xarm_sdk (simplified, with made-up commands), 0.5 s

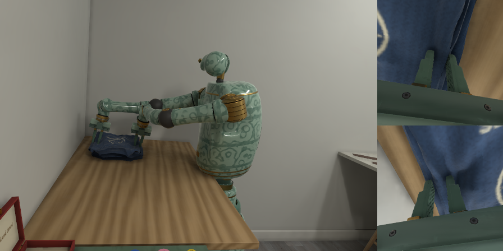R 700 -232 856, 19 9 -98, -98 2 -19, 20. L 465 -210 857, 14 -18 -97, -99 -2 -14, 20. Base. Camera 521 1441 1319, -20 -96 -19, -98 18 11
right.set_servo_cartesian([700.1, -231.5, 856.0, -168.8, 5.3, -89.9])
right.set_gripper_position(152)
left.set_servo_cartesian([465.1, -210.2, 857.3, -171.9, -10.3, -90.1])
left.set_gripper_position(157)
base.move(0.0, 0.0, 0.0)

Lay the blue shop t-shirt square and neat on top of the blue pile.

right.set_servo_cartesian([693.7, -232.1, 855.5, -168.8, 5.3, -89.9])
right.set_gripper_position(67)
left.set_servo_cartesian([472.9, -210.2, 858.4, -171.7, -10.5, -90.1])
left.set_gripper_position(67)
